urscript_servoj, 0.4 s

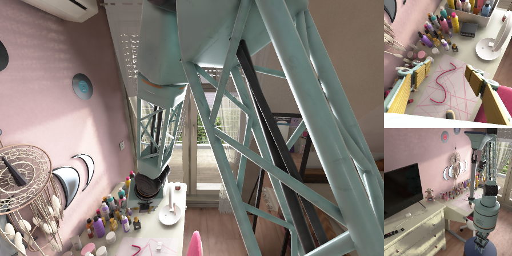R joints -40 25 133 -31 -10 -124, 543 475 395, 32 39 -86, 34 -90 -28, 97. Torso joints 268. Base. Camera 73 211 978, 94 2 -34, 2 -100 0
servoj([-0.7041, 0.4339, 2.3280, -0.5492, -0.1698, -2.1721])
rq_move(115)
set_torso([0.268])
set_base([0.000, 0.000, 0.0000])

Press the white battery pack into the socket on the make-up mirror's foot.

servoj([-0.7218, 0.4829, 2.2707, -0.7350, -0.0432, -1.9295])
rq_move(174)
